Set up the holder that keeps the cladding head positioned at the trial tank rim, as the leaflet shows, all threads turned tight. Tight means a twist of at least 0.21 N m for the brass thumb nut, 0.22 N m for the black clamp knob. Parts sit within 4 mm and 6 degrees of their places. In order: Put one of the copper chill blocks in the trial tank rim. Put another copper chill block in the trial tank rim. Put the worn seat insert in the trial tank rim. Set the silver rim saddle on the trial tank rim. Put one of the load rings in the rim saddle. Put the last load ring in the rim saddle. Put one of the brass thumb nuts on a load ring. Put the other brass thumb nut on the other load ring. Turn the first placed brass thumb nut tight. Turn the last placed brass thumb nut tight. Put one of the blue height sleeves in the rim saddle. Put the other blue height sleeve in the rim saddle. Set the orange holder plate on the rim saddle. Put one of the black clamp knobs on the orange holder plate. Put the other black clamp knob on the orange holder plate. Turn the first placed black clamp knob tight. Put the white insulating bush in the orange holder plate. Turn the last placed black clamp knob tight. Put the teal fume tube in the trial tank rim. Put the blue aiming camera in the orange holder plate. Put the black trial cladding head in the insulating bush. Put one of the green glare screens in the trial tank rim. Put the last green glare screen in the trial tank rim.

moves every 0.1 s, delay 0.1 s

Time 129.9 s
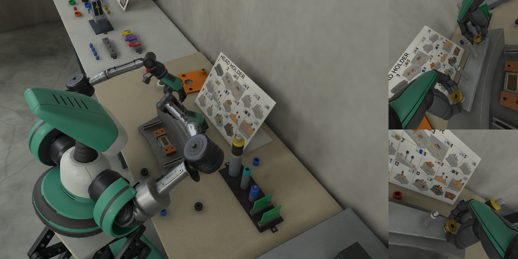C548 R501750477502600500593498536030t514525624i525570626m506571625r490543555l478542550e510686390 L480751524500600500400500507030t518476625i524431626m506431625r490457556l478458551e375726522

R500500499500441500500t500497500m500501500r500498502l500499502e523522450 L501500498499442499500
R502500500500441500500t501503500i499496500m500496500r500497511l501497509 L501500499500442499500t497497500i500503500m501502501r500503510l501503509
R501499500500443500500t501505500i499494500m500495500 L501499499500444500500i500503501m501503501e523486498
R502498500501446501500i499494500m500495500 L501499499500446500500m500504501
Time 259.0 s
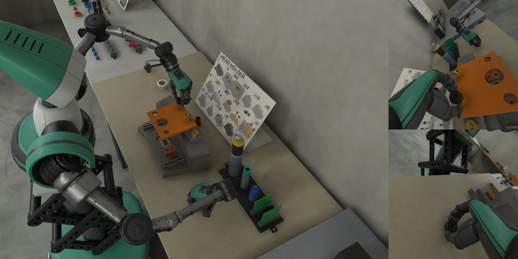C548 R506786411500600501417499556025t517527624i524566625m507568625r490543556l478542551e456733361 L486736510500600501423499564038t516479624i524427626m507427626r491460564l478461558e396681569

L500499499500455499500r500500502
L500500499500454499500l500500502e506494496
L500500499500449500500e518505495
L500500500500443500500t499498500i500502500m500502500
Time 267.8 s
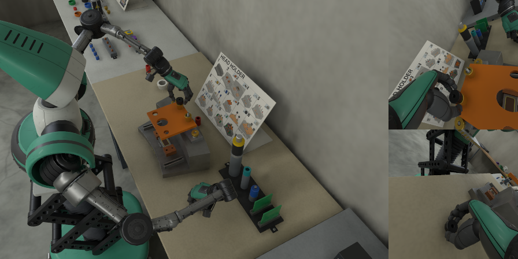C548 R506786411500600501417499556024t516527624i524566625m505567625r490543556l478542551e456733362 L486736510500600501401500511037t515479624i524427626m506427625r490458564l478460558e396679568

L501499499500440500500t500496500i500506500m500505500r500501502l500501502
Rt502531488m501484493 L501499499501437500500r500501502
L501499499501446499500t500496500i500506500m500505500
L500499499501466500500t500501500i500501500m500501500
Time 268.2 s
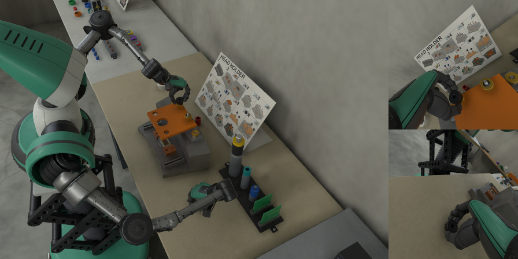C548 R506786411500600501417499556025t516527624i525566625m506567625r490543556l478542551e456733362 L486736510501600500423501436030t515476624i524432626m506431626r490460566l478461560e411675559

L499499500501485500500t501490498i499505498m500505498r500500499l501500499
L499499501501495501500t502479494i499510497m500510496r500500497l501500497
Lt502474492i498513496m500512495
Lt502477493r500500497l501500497
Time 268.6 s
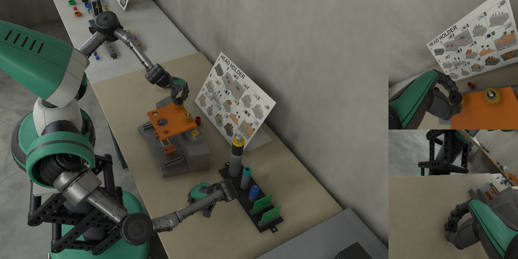C548 R506786411500600501417500556025t516527624i525566625m506568625r490543556l478542551e456733361 L486736510500600501433501426026t515474624i524434625m506433625r490460564l479461558e415675556

L500499500500500500500m500511496r500500497l501500498
L500499500500503500500t502479494m500510497l501500498
L500500500500522500500t501481494i499511497m500509497r500500497l500500498e482502514
L499500500500545500500t501482495i499510497l500500498
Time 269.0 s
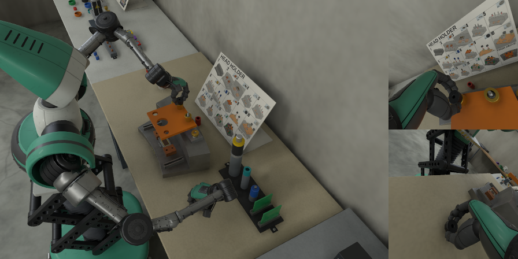C548 R506786411500600501417499556025t516527624i525566625m506568625r490543556l478542551e456733362 L487736509500600501426501433026t515474624i524434625m506433625r490460561l479460555e413675558

L499500501500558500500t501483495i499509498m500508497r500499497l500500498e456515530
L499500501500560500500t501484496i499508498m500507498r500499497l500499498
L499500501501557500500t500485496l500499498
L500500501500552499500r500499498e478513511
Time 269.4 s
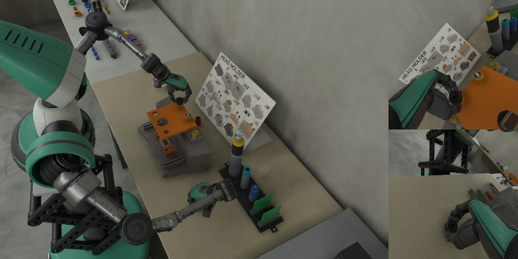C548 R506786411500600501417499556025t516527624i525566625m506568625r490543556l478542551e456733361 L486736510500600502400500506026t516474624i524434625m506433625r490459557l479460552e398681568

L500500501500549500500t500486497i498508498l500499499
L500500501500548500500t500487497m500506498r499499499
L501500501500547500500i498507498r499498499l500499499
L501500501500549500500t499487497e518525497
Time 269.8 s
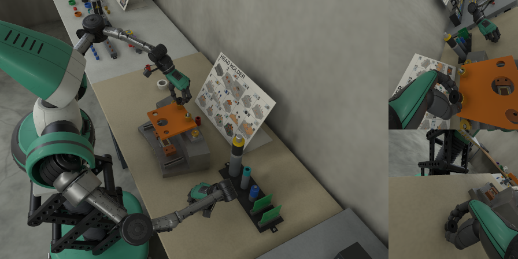C548 R506786411500600501417499556025t516527624i525566625m506568625r490543556l478542551e456733361 L486736510501600502425499567026t517474624i524434625m506433625r490458556l478459551e397686569

L501500501500555501500i499507498m500505498
L501501501500560501500t498488497
L501500501500563501500
L501500501500564501500
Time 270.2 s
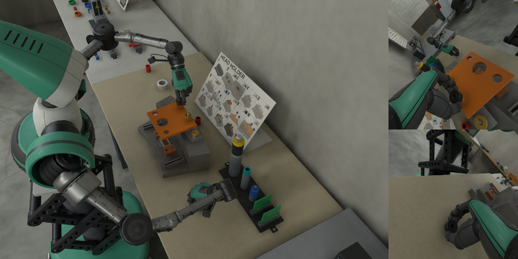C548 R505786411500600501417500556025t516527624i525566625m506568625r490543556l478542551e456733361 L486736510502600502495498600026t517474624i524433625m506432625r490457556l478458551e410693564

L501500500500565501500t497487497i499509498m500507498e551498462
L501500500500565501500
L501500500501565501500e541491456
L501500499501558501500t499491498i499506499m500505499e533487460
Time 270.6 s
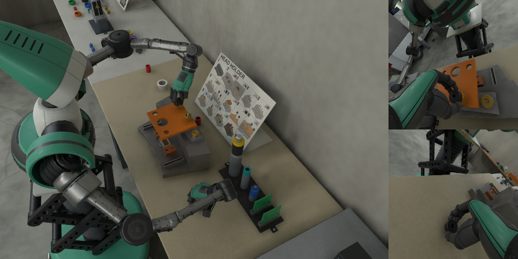C548 R506786411500600501417500556025t516527624i525566625m506568625r490543556l478542551e456733361 L486736510503600499575498567026t515473624i525433625m506432625r490457556l478458551e428693548

L501500499502539501500t500498500i500501500m500501500e520484472
L501500499501512501500t501501500i500499500m500499500
L500500500501477500500t500502500i500499500
L500501500500450500500t500502500i499498500m500498500e475502531
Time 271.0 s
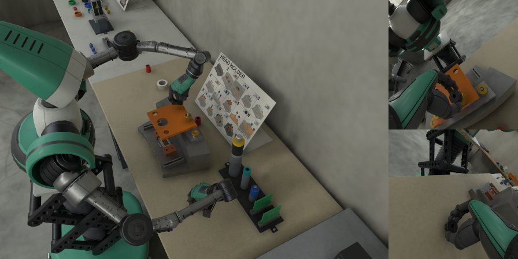C548 R506786411500600501417499556025t515527624i525566625m506568625r490543556l478542551e456733361 L487736510502600500587498550030t516475624i525430626m506431626r490457556l478458551e431689543

L499500501499438500500t500502500i499498500m500497500
L499499501499436500500t500503500i500497500m500496500e456499542
L499499500498435500500i500497499m500498499
L499499500498435499500r500501502l500501501e449494535
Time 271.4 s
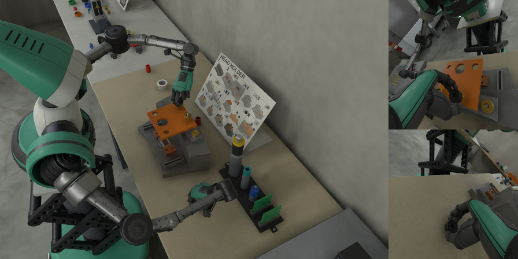C548 R506786411500600501417499556025t515527624i525566625m506568625r490543556l478542551e456733361 L487737510501600502518498598036t516478624i524427626m506427625r490457556l478458551e416689559

L499499499498437499500r500502504l500502504
L499498499498439499500t499501500i499500500r501503505l501503504e456485520
L499499498498445499500r500501506l501501505
L499498498499451499500m500500501e475482506
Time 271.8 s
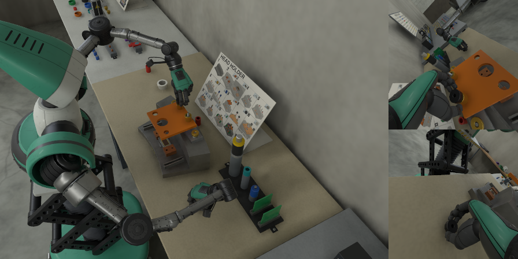C548 R506786411500600501417499556025t516527624i525566625m506568625r490543556l478542551e456733362 L487736510501600502439499579037t515479624i524426625m506427625r490460561l478461555e399684568

L499500498499454499500r500500504l501501503
L500499499499454499500l500500502
L499500499499454499500r500500502l500500502
L499500499500451500500e513499495
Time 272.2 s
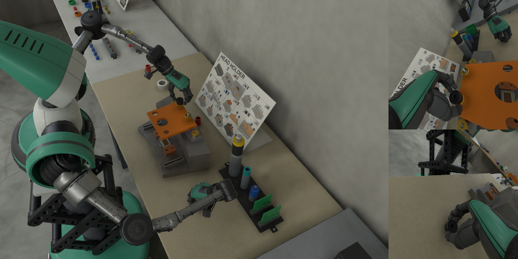C548 R506786411500600501417499556025t515527624i525566625m506568625r490543556l478542551e456733361 L486736510501600501404501528038t515479624i523427625m506427626r490460565l478461558e395678568

L500500499500445500500r500500501
L501500500500440500500t500495500i500504500m500506500
L502499499500437500500
L501499499501446500500t500495500i500504500m500506499
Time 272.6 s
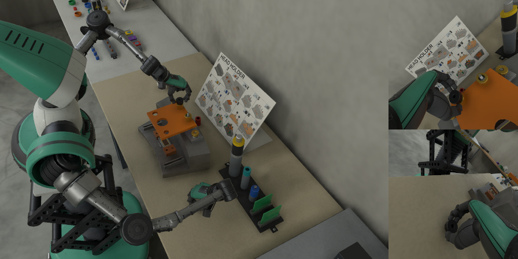C548 R506786411500600501417500556025t515527624i525566625m506568625r490543556l478542551e456733361 L486736510501600499413500451031t515477625i523429625m506431626r490460566l478461559e407676562

L500499499501466500500t500501500i500504501
L499500500501496501500t500499499i500499500m500502499
Rt503531488i497484495 L499500501501529501500t501489498i500503499m500506498r500500499e480506515
L498500501501552501500t502479494i499507497m500511496r500500497l501500497
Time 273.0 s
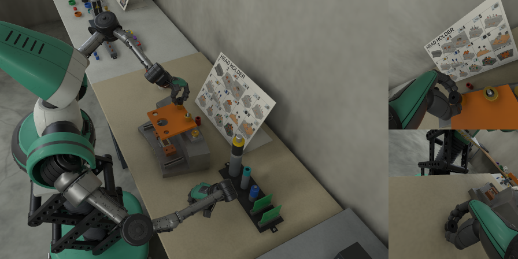C548 R506786411500600501417499556025t515527624i525566625m506568625r490543556l478542551e456733361 L487736509500600500420500440029t516476624i523432625m506432625r490460566l478461559e411676560

L498500501501560500500t502474492i499511497m500514495e458514526
L499500501501559500500t500476493i499509498r500500497
L500499501501554499500t499478493r500500497l501499498
L500500501500550499500t498479494m499513496l501499498
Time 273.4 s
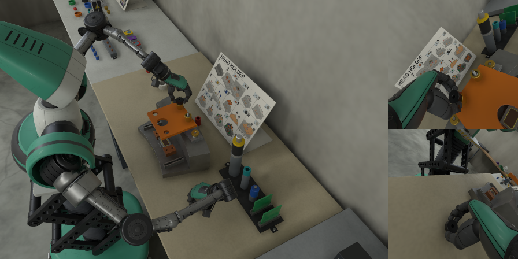C548 R505786411500600501417499556025t516527624i524566625m506568625r490543556l478542551e456733361 L486736509500600502401500515026t517473624i524433625m507433625r490460562l479461556e397682568

L501500502500548500500t498481494i499507498m499512496r500500497l500500498
L501500502500548500500t497483495i499506498m499511496l500500498
L501500502500548500500t497486496i499505499m500509497r500499497l500500498e513518498
L502500502500552500500i499504499l500499498e524525494
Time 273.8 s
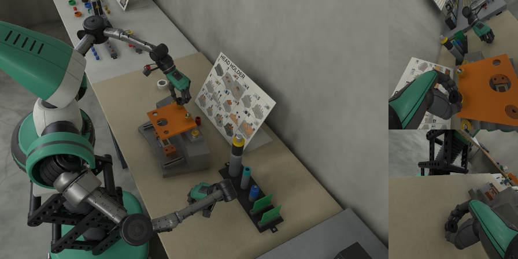C548 R505786411500600501417500556025t516527624i524566625m506568625r490543556l478542551e456733361 L486736509501600502431499572026t517474624i524433625m506433626r490459559l479460553e397688569

L502500502500558501500t496487496r500499498
L502500502500562501500r499499498l500499499
L502500501500564500500l500499499e549505472
L502500501500565500500t496486496i499506498m500510496r499499499
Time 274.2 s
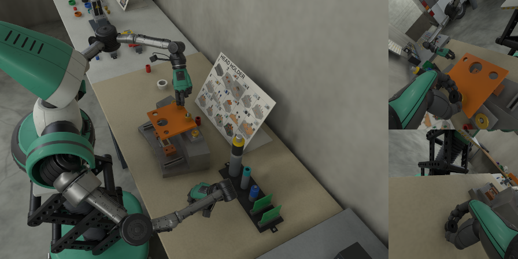C548 R505786411500600501417500556025t516527624i524566625m506568625r490543556l478542551e456733361 L486736510502600501506498600026t517474624i523432625m506432626r490458557l478459551e412694562

L502500500500565501500t495484496i499507499r500499499e549494459
L502500500501565501500m500511496
L502500499501564501500t497485496e539487455
L502500498501549501500t499493498i500503499m500505498e525486466
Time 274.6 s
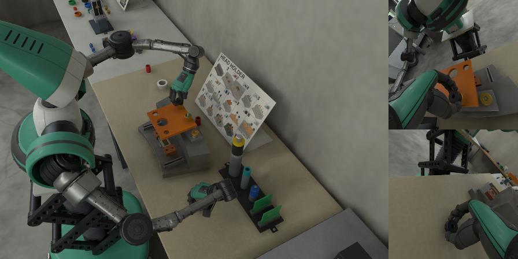C548 R506786411500600501417500556025t516527624i524566625m506568625r490543556l478542551e456733361 L486736510502600500581498559026t516473624i523433625m507432626r490457556l478459551e429692546

L502499498501528501500t501500500i500500499m500501500
L501500499501494500500t500501500i500499500m500499500e499496501
L501500499500463500500t499502500i499498500m500499500
L500500500499443499500t499502500m500498500e469500537
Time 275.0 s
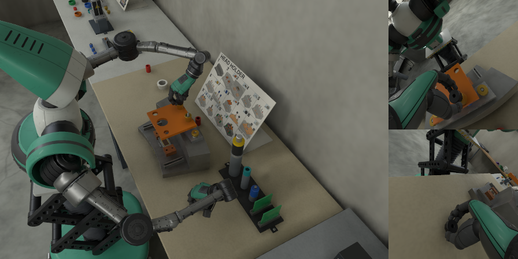C548 R506786411500600501417499556025t516527624i524566625m506568625r490543556l478542551e456733362 L487736510502600501582498558030t516475624i524430625m507429626r490457556l478459551e430689545

L499500501499436499500t500503500i500498500m500498500
L499499501499435500500e453498542
L499499500498435500500i500498500
L499499499498436499500e449495532
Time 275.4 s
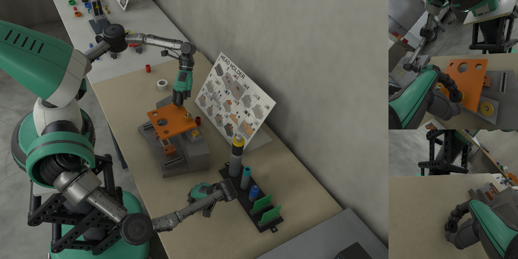C548 R506786411500600501417499556025t516527624i524566625m506568625r490543556l478542551e456733361 L487737510501600503507497600035t516478624i524428625m507428626r490457556l478459551e413689561

L499498499498437499500t500501500i500500499m499499500r500502504l500500502
Re500499500 L499498499498442498500t499502500i500501500m499499499r500501504l500501503e460483516
L499499498498448498500r500502504l501502506
L499499498498453499500i500500501r500501505
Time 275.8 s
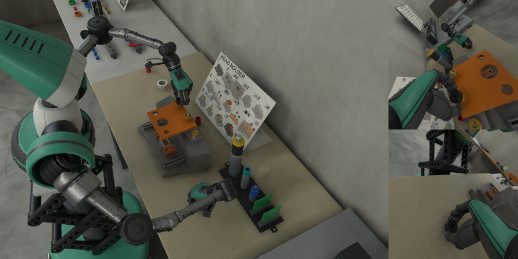C548 R505786411500600501417499556025t516527624i524566625m506568625r490543556l478542551e456733361 L487736510501600502433499574037t516479624i523428625m506427625r490459560l478460554e398683569

L499500498499454500500i500499500l500500503e490482499
L500499499499455499500r500500504l500500502
L500499499500453499500l500500502e505496498
L499500499500448500500r500500502e520506494
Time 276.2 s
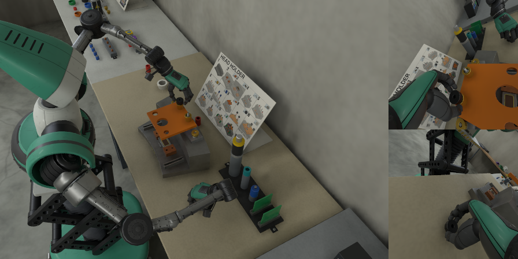C548 R506786411500600501417499556025t516527624i524566625m506568625r490543556l478542551e456733361 L486736510501600501402501520038t516480624i523427625m506427625r490460565l478460558e396679568

L500500500500442500500t499498500i500501500m500502500
L502499500500438500500t499495500i500504500m500504500
L501499499500439500500m500504500e547484468
L500499498501455500500t500496500i500504500m500504500
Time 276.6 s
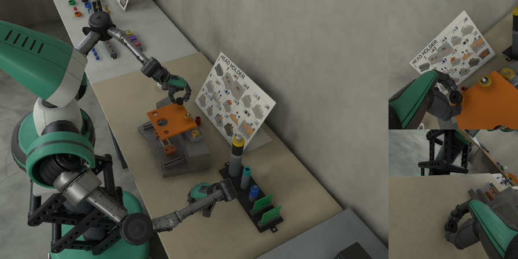C548 R506786411500600501417500556025t516527624i524566625m506568625r490543556l478542551e456733361 L486736510501600499418500442032t515476624i523430625m506430625r490460566l478460559e410677561

L500500499501476500500t500501500i500504500m500504500
L500500500501491501500t501496499i500501500m500502499
L499500501t502484496i499505499m500507498r500500498l501500499
Lt503474492i499509497m500510496r500500497l501500497
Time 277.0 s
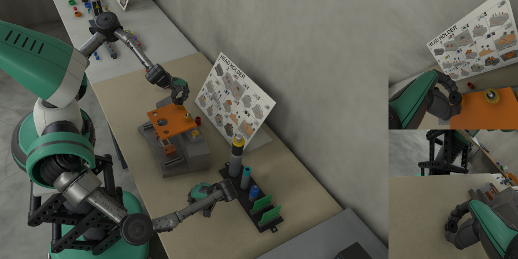C548 R506786411500600501417500556025t516527624i524566625m506568625r490543556l478542551e456733361 L486736509501600500433501426028t515475624i523432625m506432625r490460565l479460559e415675556

Lt502480495i499507498m500508497
Li499508498m500509497r500500497
L500500501500511500500t501483495r500500497l500500498
L500500501500535500500t501484496i499507499m500508498l500500498e474506519
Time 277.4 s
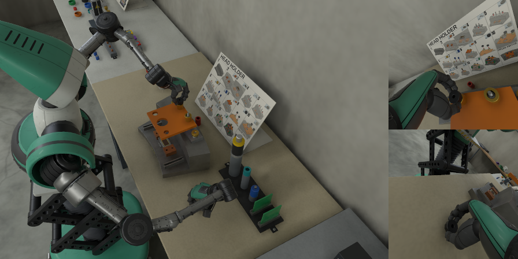C548 R506786411500600501417499556025t516527624i524566625m506568625r490543556l478542551e456733361 L486736509500600501430501429026t515474624i524433625m506432625r490460562l479460556e414675557

L500500501500554500500r500500497l500500498
L499500501500560500500t501482495i499507498m500508497l500499498
L500500501500558500500t501481495i499508498m499509497r500499497l500499498e463515521
L500500501500554500500t500483495m499508497l500499498
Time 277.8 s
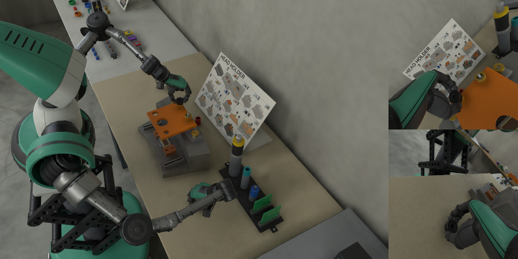C548 R505786411500600501417500556025t516527624i524566625m506568625r490543556l478542551e456733361 L486736510500600501400500497026t516474624i524433625m506432625r490460558l479459553e399681567

L500500501500550499500
L501500501500548499500i499507498r500499499l500499498
L501500501500548500500t499484496m501507498
L501500501500548500500e512521499
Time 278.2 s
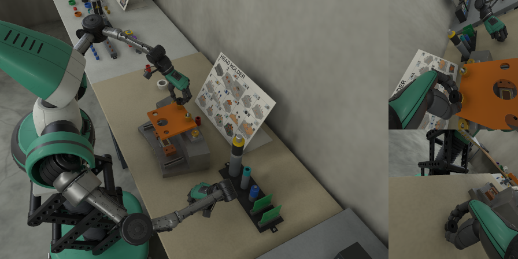C548 R505786411500600501417500556025t516527624i524566625m506568625r490543556l478542551e456733361 L486736510501600502420499560026t517474624i524433625m506432625r490459557l478458551e396686570

L501500501500552500500t498484496r499499499e524525494
L501501501500557501500
L502501501500562501500t497486496r499498499
L502500500500564501500i499507498
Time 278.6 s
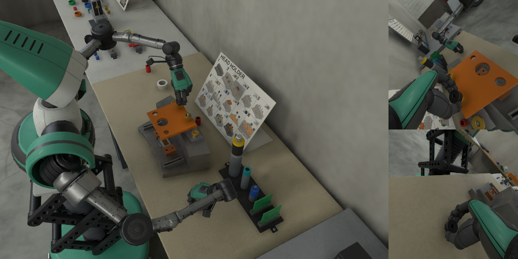C548 R505786411500600501417500556025t516527624i524566625m506568625r490543556l478542551e456733361 L486736510502600502484498599026t517473624i524432625m506432625r490458556l478458551e408694565

L501500500500565501500r500499500e551501465
L501501500500565501500t497487496e548494460
L501500499501565501500t497486496
L501500499501564501500t498488497i499506499m500507498e538489456
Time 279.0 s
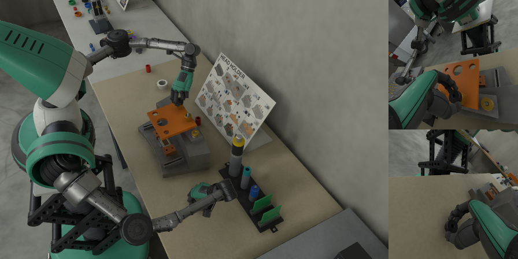C548 R506786411500600501417500556025t516527624i524566625m506568625r490543556l478542551e456733361 L486736510503600500567498574026t515473624i524432625m506432625r490457556l478458551e426693550

L501500499501549501500t499494499i499503500m500503499e526486466
L501500499501527501500t501500500i500499500m500499500
L500500499501494500500t500501500e500495501
L500500500501464500500t500502500i500499500m500498500
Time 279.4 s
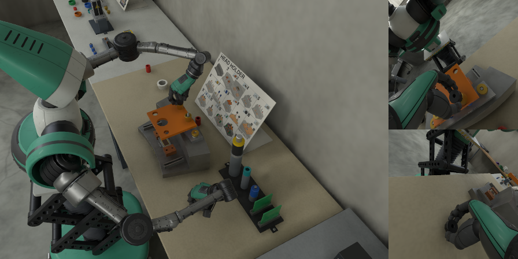C548 R506786411500600501417499556025t516527624i524566625m506568625r490543556l478542551e456733361 L487737510502600500590498543029t516475624i524430625m506431625r490457556l478458551e432689542

L499500501500446500500t499502500i500498500m500498500e471500535
L499500501499440500500t500503500i500497500m500496500
Rt504531488i497483494m500485494 L499499500498439500500e456499540
L499498500498438499500t500503500m500498500r500501502l500501501
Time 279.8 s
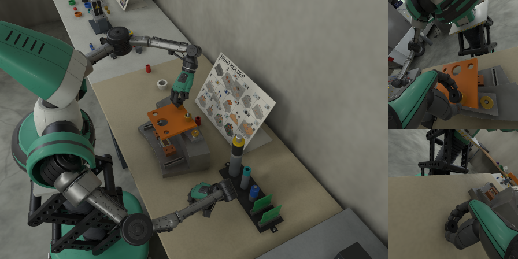C548 R506786411500600501417499556025t516527624i524566625m506568625r490543556l478542551e456733361 L487737510501600502534498594035t515477624i524427625m506427625r490457556l478458551e419690557

L499498500499438499500r500502503l500502504e451494532
L499499500499439499500i499500500r500503504l501502506
L499499499498442499500r500501506l500500504e460488518
L499499498498447498500r500500504l501500502e466483511
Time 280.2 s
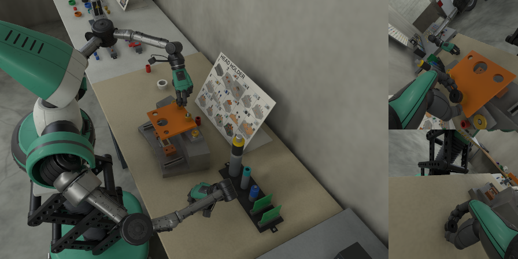C548 R506786411500600501417499556025t516527624i524566625m507567625r490543556l478542551e456733361 L486737510500600502453498588038t515479624i524427625m506426625r490460561l478460556e402686567

L499499498499451498500t500496500i500503500m500504500r500500505l501501504
L499498498499453499500t500495500i500504500m500505500
L499500498499454500500i500504500m500505500e495482497
L501499499499462499500t500496500i500504500m500505500r500500501
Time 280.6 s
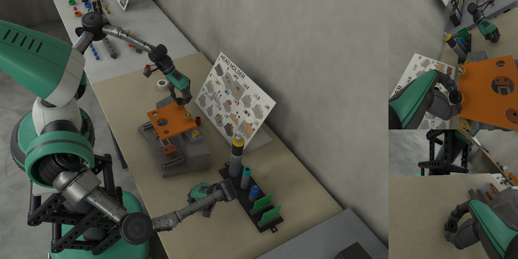C548 R505786411500600501417499556025t516527624i524566625m507567625r490543556l478542551e456733362 L486737510500600501408500540031t515476624i524430625m506430625r490460566l479461559e395679569

L501499500500476499500t501495499i500502500m500503499
L501499500501499499500t502483496i499506499m499508497r500500498l500499498
L500500500501523500500t503473491i499511497m499512495r500500497l501500497
L500500501501539500500t502476492i499509497m500510496l501500497
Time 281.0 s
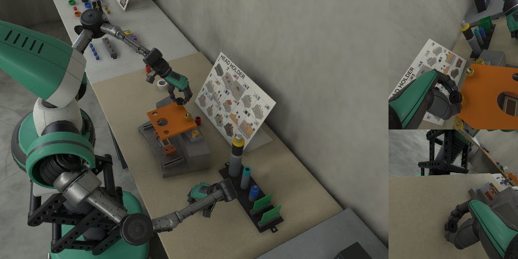C548 R506786411500600501417500556025t516527624i524566625m507567625r490543556l478542551e456733361 L486737510501600501406500533026t516474624i523433625m506432625r490460564l479461558e395679568

L501499501500546500500t501478493i499510497m500511496r500500497l501500497
L501499500500548500500t500480494r500500497
L501499500501550500500t499481495i499510498m500510497l500500498
Rt502532488 L501500500501555500500t498482495i499509498m500509497r500500497l500500498
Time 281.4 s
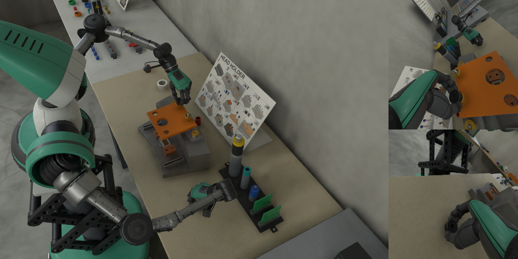C548 R506786411500600501417500556025t516527624i524566625m507567625r490543556l478542551e456733361 L486737510501600502445499584026t517474624i524433625m506433625r490460561l479461555e399685568

L501500500500559501500t497483495i499508498m500508497l500500498e540511482
L501500500500560501500t497485496m500507498r500499497l500499498
L501500500501560501500t497486496i499507498l500499498e547505469
L501500500501561501500t496487496r500499498
